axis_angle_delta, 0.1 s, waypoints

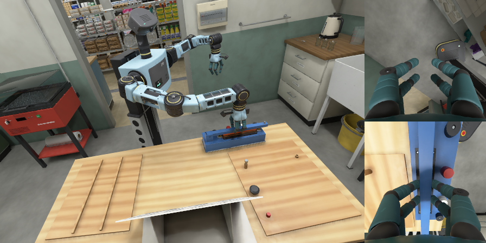R 599 -96 111, -2 2 -100, -52 85 3, 15, tips 19 -15 130, 19 17 130, -19 16 131, -19 -16 131. L 364 341 233, 0 0 -100, -26 -97 0, 24, tips 18 20 131, 19 -20 131, -19 -19 131, -19 20 131. Base. Camera 727 -879 770, -41 69 -60, 90 41 -14

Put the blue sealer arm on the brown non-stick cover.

right position: -0.5 -0.2 -0.2; rotation: 0.20 -0.63 -0.75 0.3; gripper: 0.1; thumb: 0.0 2.2 -1.0; index: 0.0 -3.6 -2.3; middle: 0.0 -3.7 -2.5; ring: 0.0 3.6 -2.3
left position: 0.0 0.0 0.0; rotation: 0.52 0.76 -0.39 0.4; gripper: 2.3; thumb: 0.0 0.1 0.0; index: 0.0 0.0 0.0; middle: 0.0 0.0 0.0; ring: 0.0 -0.1 0.0
base: 0.0 0.0 0.0
